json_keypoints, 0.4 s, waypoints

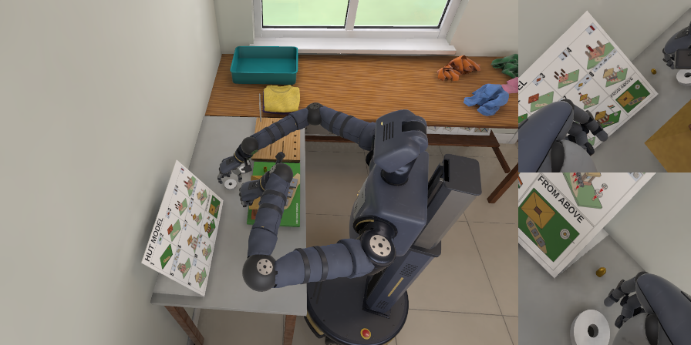R 668 -86 36, -1 0 -100, 91 42 -1, 46, tips 15 5 125, 15 88 126, 6 43 75, -10 40 66, -21 39 60. L 483 98 209, 0 0 -100, -99 -13 0, 27, tips 14 -17 124, 15 -76 126, 6 -43 74, -10 -40 66, -21 -40 59. Base. Camera 201 717 1187, 24 -59 -77, -94 -33 -4
{"right": {"points": [669.2, -86.0, 156.1, 638.5, -100.4, 36.4, 698.1, -72.5, 35.8], "thumb": [15.4, 4.9, 124.7], "index": [15.0, 88.0, 125.5], "middle": [6.2, 43.4, 74.6], "ring": [-9.8, 40.2, 66.5], "little": [-20.8, 39.3, 59.7]}, "left": {"points": [483.0, 98.3, 328.9, 460.0, 95.0, 208.8, 506.9, 101.3, 209.0], "thumb": [14.4, -17.5, 124.3], "index": [15.1, -76.1, 125.6], "middle": [6.2, -43.4, 74.4], "ring": [-10.2, -40.0, 65.9], "little": [-21.1, -39.6, 59.2]}, "base": [0.0, 0.0, 0.000]}

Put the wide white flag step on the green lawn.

{"right": {"points": [669.3, -85.5, 135.4, 639.8, -99.6, 15.3, 699.7, -71.5, 15.5], "thumb": [15.3, 4.9, 124.3], "index": [14.6, 88.2, 125.5], "middle": [7.0, 43.4, 74.0], "ring": [-9.9, 40.3, 66.0], "little": [-21.3, 39.2, 59.1]}, "left": {"points": [483.2, 98.4, 328.7, 460.0, 95.1, 208.6, 507.2, 101.4, 208.7], "thumb": [14.6, -16.8, 124.4], "index": [14.9, -76.4, 125.6], "middle": [6.2, -43.5, 74.6], "ring": [-10.3, -39.9, 65.7], "little": [-20.7, -39.6, 59.3]}}
